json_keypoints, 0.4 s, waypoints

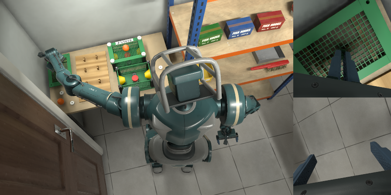R 56 -375 435, -29 -25 -92, -7 97 -24, 110. L 453 714 840, 13 20 -97, 84 -54 0, 7. Base. Camera -342 98 2205, 39 4 -92, -1 -100 -5
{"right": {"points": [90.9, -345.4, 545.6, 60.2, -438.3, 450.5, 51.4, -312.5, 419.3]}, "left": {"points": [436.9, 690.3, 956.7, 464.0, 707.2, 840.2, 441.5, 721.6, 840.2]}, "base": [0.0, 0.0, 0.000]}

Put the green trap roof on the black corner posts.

{"left": {"points": [437.3, 685.3, 1011.5, 461.2, 704.0, 895.0, 444.2, 714.6, 894.9]}, "base": [0.1, -0.1, 0.000]}
